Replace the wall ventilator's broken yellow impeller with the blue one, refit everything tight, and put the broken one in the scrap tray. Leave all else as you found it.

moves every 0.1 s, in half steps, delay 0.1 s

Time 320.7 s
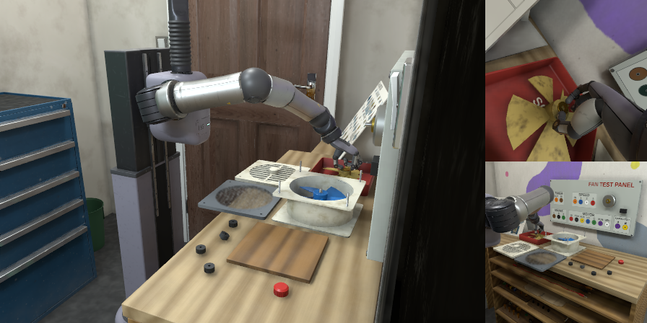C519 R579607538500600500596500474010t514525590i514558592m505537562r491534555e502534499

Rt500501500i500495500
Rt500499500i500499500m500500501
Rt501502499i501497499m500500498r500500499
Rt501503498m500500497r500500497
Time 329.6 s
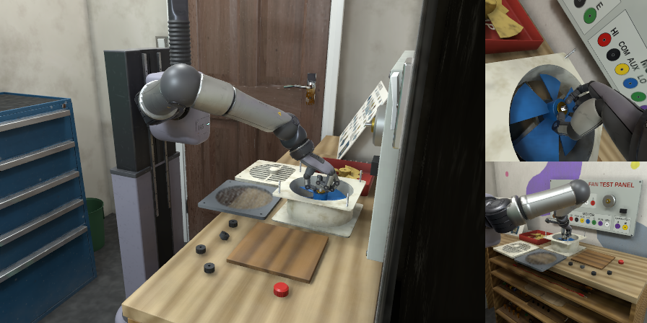C519 R546601481500600500596500474014t514522591i514559592m505537555r491536548e462528453

R499426502m500500505r500498505
R499408502t500498500m500500505r500499504e476468504
R499408504r500499503e478472504
R499436504r500500502
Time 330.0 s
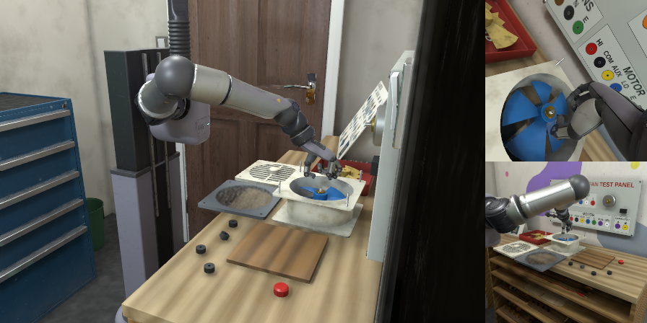C519 R546588481500600500596500473019t514518591i514562592m505537561r491534554e458522454

R501468504m500500501
hold
hold
hold
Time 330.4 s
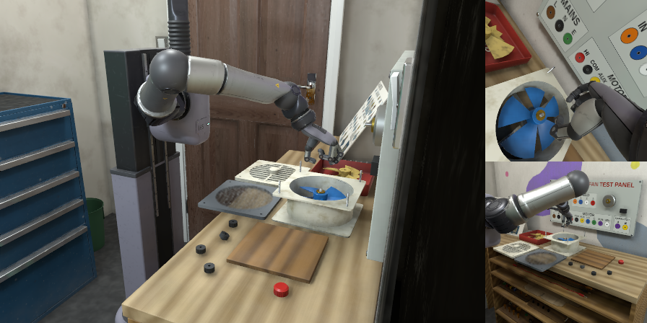C519 R546583481500600500596500474019t514517591i514562592m505537562r491534555e457521454

hold
Rt500498503i500503504m500500504
Rt500491510i501512511m499504519
Rt501480513i503521513m499521536
Rt501477510i504522508m500541537
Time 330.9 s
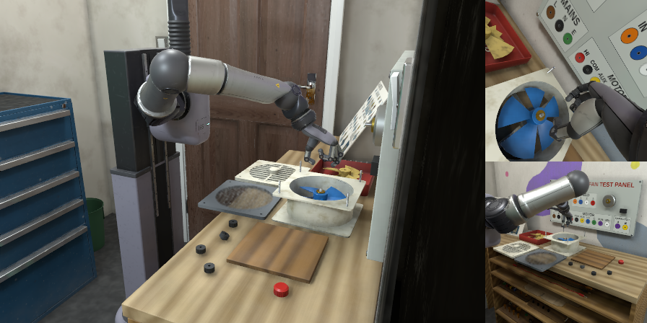C519 R546583481500600500596500474036t514509600i514574603m504540581r491534555e457521454

R499498502t500481504i503514502m501544525
Rt498490499i503506499m501536508
Rt498496499i503502500m501519501
hold
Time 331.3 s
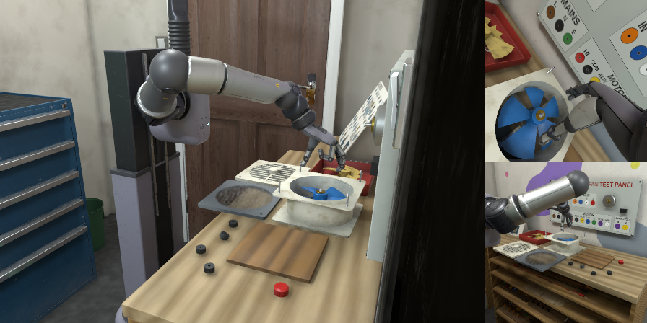C519 R546583481500600500596500474081t513490603i518588605m505587606r491534555e457521454

R497498495500498500500t500505501i501496501m500495500
R484496462500494500500t500513501i501487501m500489500
R469492425500490500500t500513501i500486501m500489500
R458492397500488500500t500512500i500489500m500489500
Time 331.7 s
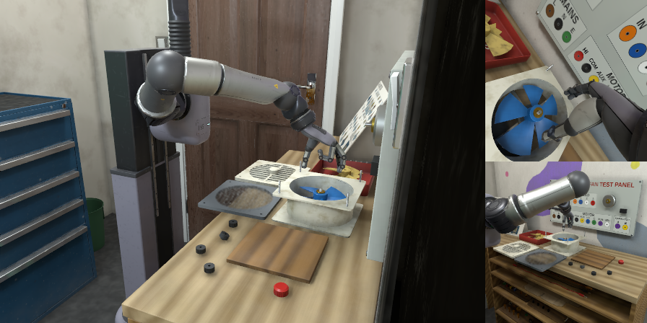C519 R544582475500600500597500477065t513501605i520577606m505579606r491534555e452523452

R453494387500488500500t500511500i500491500m500488500
R451498385500486500500t500506500i500495500m500492500e418546473
R451498385498486499500t500505500i500498500m500498500e427552478
R452500383498486499500i500499500m500497500
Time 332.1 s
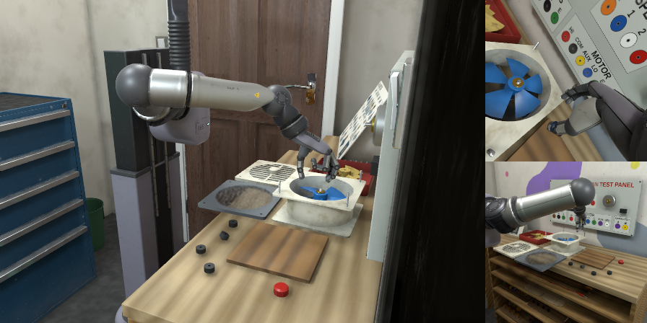C519 R535581454500600500599500485047t513510605i520569606m505569606r491534555e438530447

R452498383498486499500t500501500m500498500
R452498383499486502500t500505499i500497499m500495499r500500499
R452498383499486502500t500500499i500501500m500499500r500500501
R452500383500486500500t500505499i500498499m500497499r500500499
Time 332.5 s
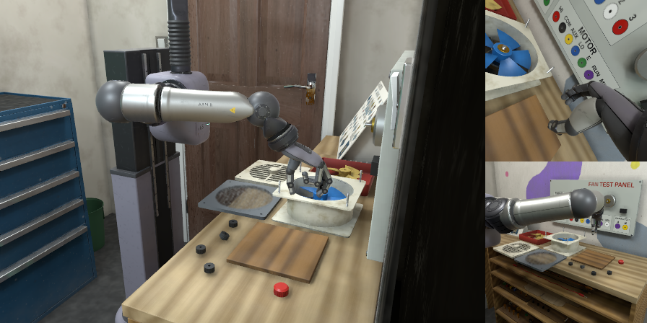C519 R526581433500600501600500493041t513513604i520568605m505566605r491534555e430536446

R451504385498486499500t500500501i500498500m500499500r500500501
R455516394498486499500t500504501m500498500r500500499
R460530404498486501500t500499500m500501500r500500501
R467554418498486501500t500499500
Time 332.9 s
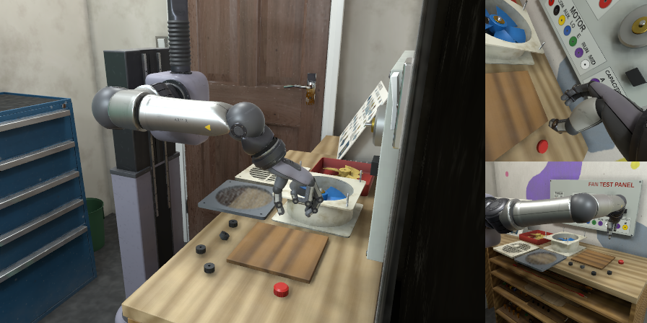C519 R518584413500600501600500502038t513515605i520566605m505565605r491534555e430539445

R472574430498486499500m500501500
R476594444498486499500
R479602455498488499500
R487584472498492499500
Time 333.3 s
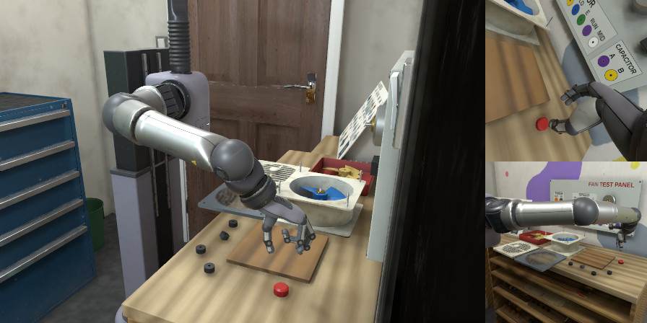C519 R513600401500600500599500510040t513513605i520566605m505566605r491534556e436543445

R495554488
R498526499
R499510502
hold
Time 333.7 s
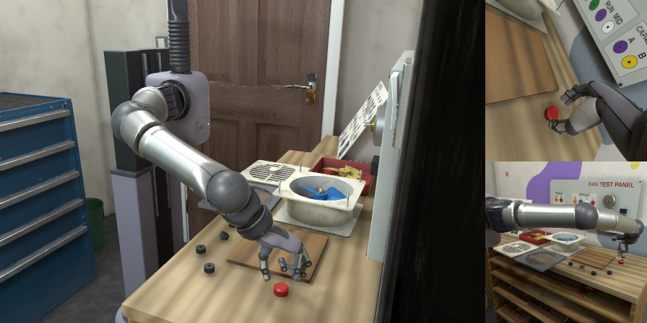C519 R513607399501600500599499512040t513513605i520566605m505566605r491534556e438546444

hold
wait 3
R499518502
R499538502
R499538502
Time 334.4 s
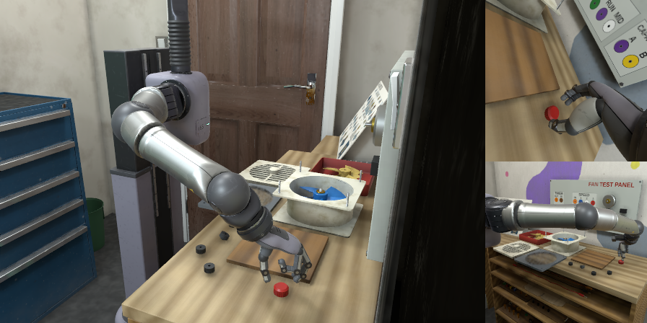C519 R513609399501600500599499512040t513513605i520566605m505566605r491534556e439547444

R499524502
hold
hold
R501498502
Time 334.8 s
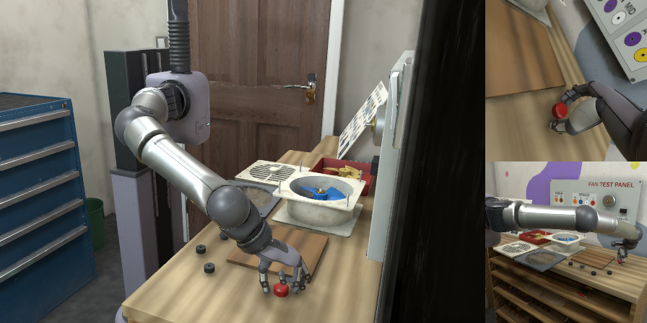C519 R512614399501600500599500512040t513513605i520566605m505566605r491534556e440549444

hold
hold
Rt500505500i500496500m500496500
Rt500512500i500488500m500488500
Rt500506500i500493500m500493500
